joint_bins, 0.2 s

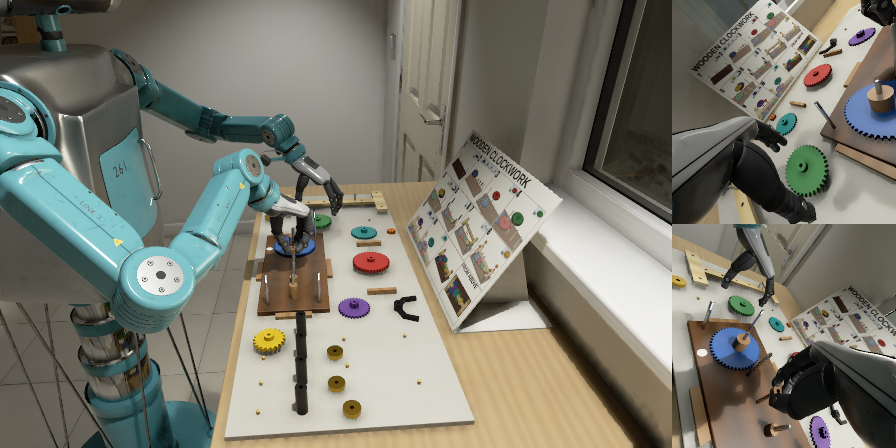R joints 51 25 -65 116 30 -81 43, 437 -25 89, 0 0 -100, 86 50 0, 6, tips 16 36 124, 25 58 125, 6 56 125. L joints 37 49 -44 110 42 -64 26, 495 231 59, 0 0 -100, -94 34 0, 86, tips 15 4 124, 24 -97 125, 6 -97 125. Torso joints 361. Base. Camera 480 -863 564, 5 89 -45, 100 -6 -1

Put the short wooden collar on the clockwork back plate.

127 128 127 127 126 130 128 0 128 128 128 128 128 128 128 128 128 128 128 128 128 128 128 128 227 128 128 128 128 128 128 128 128 128 128 128 128 128
